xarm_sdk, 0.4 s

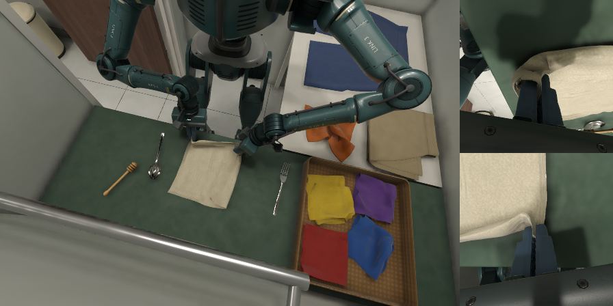R 325 -74 811, 32 5 -95, 11 -99 -1, 2. L 340 101 808, 6 -44 -90, 92 -32 22, 2. Base. Camera 638 89 1530, -36 -2 -93, -17 99 5
right.set_servo_cartesian([324.7, -73.5, 810.8, -179.4, -19.1, 6.3])
right.set_gripper_position(16)
left.set_servo_cartesian([340.4, 100.8, 807.8, 166.0, 22.7, 65.5])
left.set_gripper_position(17)
base.move(0.0, 0.0, 0.0)

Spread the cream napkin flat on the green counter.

right.set_servo_cartesian([321.4, -73.5, 807.0, -179.4, -18.7, 6.4])
right.set_gripper_position(0)
left.set_servo_cartesian([336.4, 101.1, 804.8, 166.8, 22.6, 65.8])
left.set_gripper_position(0)
base.move(0.0, -0.1, 0.0)
